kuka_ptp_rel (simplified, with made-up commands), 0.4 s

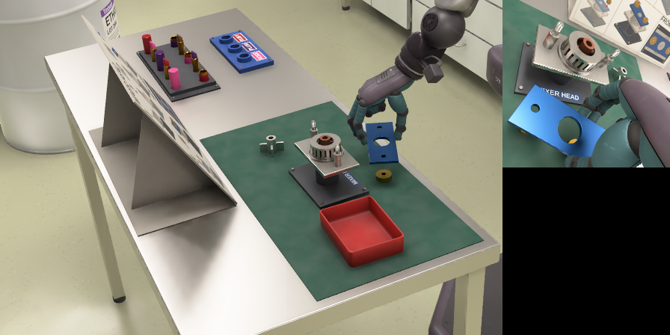R joints -17 15 -11 134 -93 16 121, 438 -6 66, 0 -1 -100, 90 -43 0, 46, tips 15 14 124, 24 75 125, 7 75 125, -10 43 56, -22 41 51. Torso joints 671. Base. Camera 1104 1179 903, -27 -79 -55, -92 38 -10

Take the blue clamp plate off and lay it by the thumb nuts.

PTP_REL {A1 4.57, A2 5.37, A3 5.04, A4 0.19, A5 -15.26, A6 3.15, A7 15.94}
GRIP(31.6)
